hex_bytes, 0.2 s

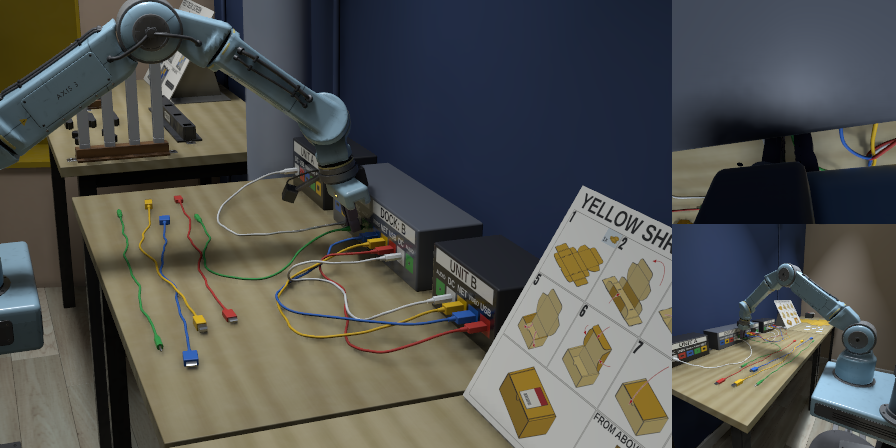R 31 558 1663, 25 96 9, 34 -1 -94, 8. Base. Camera 608, 0 32 95, 100 0 0

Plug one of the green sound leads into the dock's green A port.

8417FC814800800800FFF800800800
